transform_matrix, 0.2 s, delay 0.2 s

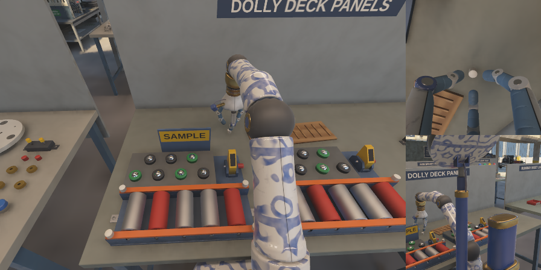R 636 2 901, -1 0 -100, 100 0 -1, 36, tips 0 -26 147, 23 13 147, -22 13 147. Base. Camera 23 147 1418, 73 -3 -69, -5 -100 0
matrix: 0.000 1.000 -0.008 0.636 1.000 0.000 0.000 0.002 0.000 -0.008 -1.000 0.901; gripper: 0.036; thumb: 0.000 -0.026 0.147; index: 0.023 0.013 0.147; middle: -0.022 0.013 0.147
base: 0.000 0.000 0.000

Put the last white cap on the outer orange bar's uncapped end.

matrix: -0.001 1.000 -0.007 0.636 1.000 0.001 0.000 0.000 0.000 -0.007 -1.000 0.871; gripper: 0.023; thumb: 0.000 -0.018 0.147; index: 0.017 0.009 0.147; middle: -0.017 0.009 0.147
